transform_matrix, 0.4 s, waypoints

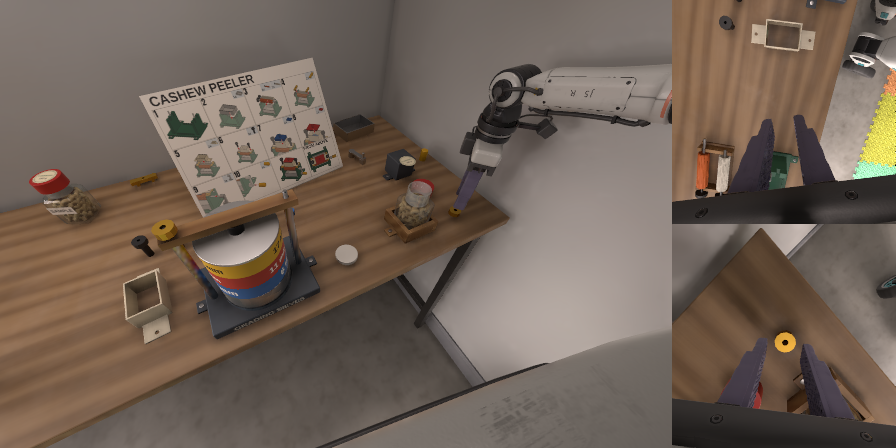R 511 -456 60, 0 0 -100, -75 66 0, 40. L 429 380 303, 0 0 -100, -88 -48 0, 25. Base. Head -17 49. Camera 144 -23 507, 63 -19 -75, -29 -96 0
right matrix: -0.659 -0.752 -0.001 0.511 -0.752 0.659 0.001 -0.456 0.000 0.002 -1.000 0.060; gripper: 0.040
left matrix: 0.479 -0.878 0.001 0.429 -0.878 -0.479 -0.003 0.380 0.003 0.001 -1.000 0.303; gripper: 0.025
base: 0.000 0.000 0.000
head: -0.298 0.851

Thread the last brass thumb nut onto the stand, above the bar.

right matrix: -0.658 -0.753 -0.001 0.511 -0.753 0.658 0.001 -0.454 0.000 0.001 -1.000 0.015
left matrix: 0.479 -0.878 0.000 0.429 -0.878 -0.479 -0.003 0.380 0.003 0.001 -1.000 0.303
